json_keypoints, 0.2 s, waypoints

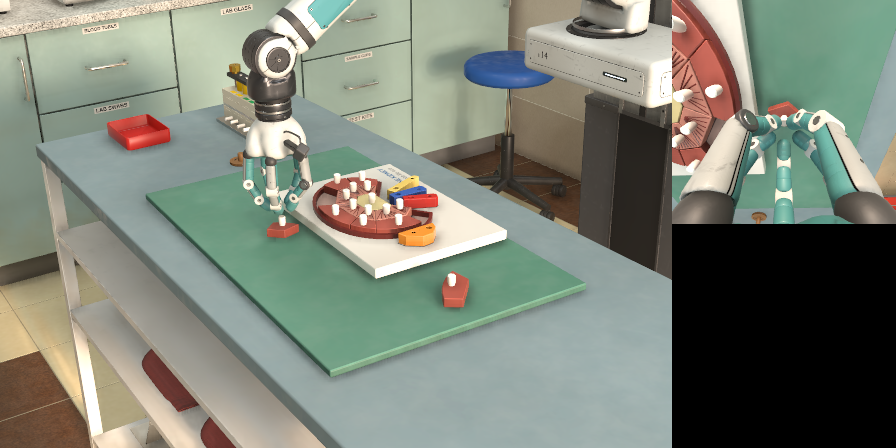R 731 -56 910, 0 1 -100, 54 -84 -1, 21, tips 0 -19 147, 18 -6 147, 11 15 146, -11 15 147, -18 -6 147. Base. Camera 1436 1347 1586, -45 -79 -42, -86 52 -4
{"arm": {"points": [731.5, -56.9, 1030.0, 720.2, -38.6, 910.1, 742.3, -73.4, 909.8], "thumb": [0.0, -18.6, 146.8], "index": [17.9, -6.1, 146.7], "middle": [11.3, 15.2, 146.4], "ring": [-11.0, 14.7, 146.6], "little": [-17.7, -5.7, 146.7]}, "base": [0.0, 0.0, 0.000]}

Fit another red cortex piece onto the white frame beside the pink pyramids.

{"arm": {"points": [731.2, -55.2, 1027.6, 719.9, -37.9, 907.6, 742.0, -73.0, 907.6], "thumb": [0.0, -18.8, 146.9], "index": [18.2, -6.3, 146.8], "middle": [10.7, 15.1, 146.5], "ring": [-11.0, 14.9, 146.6], "little": [-17.6, -5.5, 146.7]}}
